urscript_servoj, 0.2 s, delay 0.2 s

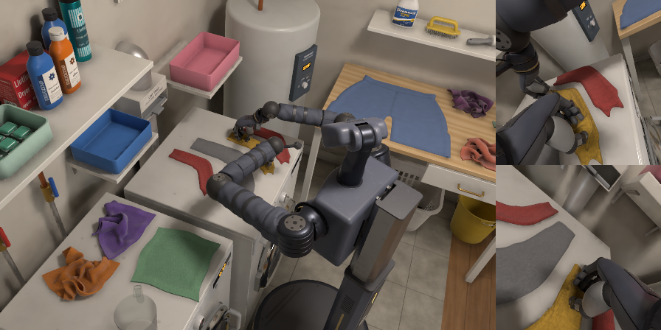R joints 65 42 -65 84 58 -58 21, 663 -207 870, 3 2 -100, 94 34 4, 21, tips 15 29 124, 21 64 125, 4 65 125, -12 65 122, -28 67 109. L joints 80 1 -93 91 47 -65 61, 490 -179 870, 2 -2 -100, -79 62 -3, 21, tips 15 -29 124, 21 -65 125, 4 -65 125, -13 -65 122, -28 -67 109. Torso joints 641. Base. Camera -315 944 2224, 44 -55 -71, -74 -67 6
servoj([1.1341, 0.7336, -1.1417, 1.4738, 1.0107, -1.0121, 0.3712]) # right
rq_move(200) # right
set_thumb([0.015, 0.029, 0.124]) # right
set_index([0.021, 0.064, 0.125]) # right
set_middle([0.004, 0.065, 0.125]) # right
set_ring([-0.012, 0.065, 0.122]) # right
set_little([-0.028, 0.067, 0.109]) # right
servoj([1.3981, 0.0177, -1.6311, 1.5878, 0.8151, -1.1291, 1.0690]) # left
rq_move(201) # left
set_thumb([0.015, -0.029, 0.124]) # left
set_index([0.021, -0.065, 0.125]) # left
set_middle([0.004, -0.065, 0.125]) # left
set_ring([-0.013, -0.065, 0.122]) # left
set_little([-0.028, -0.067, 0.109]) # left
set_torso([0.641])
set_base([0.000, 0.000, 0.0000])

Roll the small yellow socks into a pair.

servoj([1.1553, 0.7283, -1.1705, 1.4552, 1.0236, -0.9965, 0.3728]) # right
rq_move(167) # right
set_thumb([0.015, 0.022, 0.124]) # right
set_index([0.021, 0.071, 0.125]) # right
set_middle([0.004, 0.071, 0.125]) # right
set_ring([-0.012, 0.072, 0.122]) # right
set_little([-0.028, 0.074, 0.109]) # right
servoj([1.3972, 0.0255, -1.6319, 1.6060, 0.8104, -1.1359, 1.0778]) # left
rq_move(169) # left
set_thumb([0.015, -0.022, 0.124]) # left
set_index([0.021, -0.071, 0.125]) # left
set_middle([0.004, -0.071, 0.125]) # left
set_ring([-0.013, -0.072, 0.122]) # left
set_little([-0.028, -0.074, 0.109]) # left
set_base([0.000, 0.000, -0.0001])
